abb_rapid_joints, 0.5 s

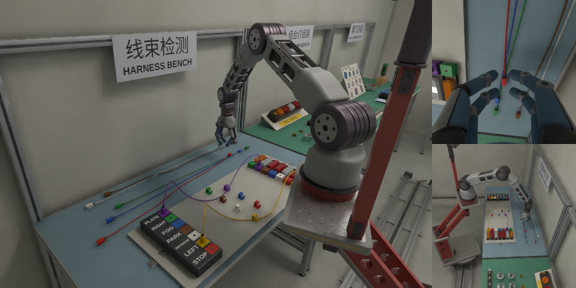R joints 42 60 82 -2 38 -31, 659 -435 904, -2 -1 -100, 99 -16 -1, 18, tips 19 -17 147, 18 17 146, -18 17 147, -18 -17 146. Torso joints 566. Base. Camera 236 792 1527, 33 -84 -44, -93 -38 3
MoveAbsJ [41.7,59.7,82.3,-2.0,38.2,-30.8], vmax, fine, tool0;
g_MoveTo 17.9;
Set_thumb [18.6,-17.3,146.8];
Set_index [18.4,16.7,146.5];
Set_middle [-18.4,17.2,146.8];
Set_ring [-18.4,-16.6,146.4];
Set_torso [566.1];
Set_base [0.0,0.0,0.0];

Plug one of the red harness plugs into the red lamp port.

MoveAbsJ [43.0,66.2,77.3,-2.8,36.2,-27.3], vmax, fine, tool0;
g_MoveTo 18.1;
Set_index [18.4,16.3,146.4];
Set_middle [-18.4,17.0,146.7];
Set_ring [-18.4,-16.3,146.7];
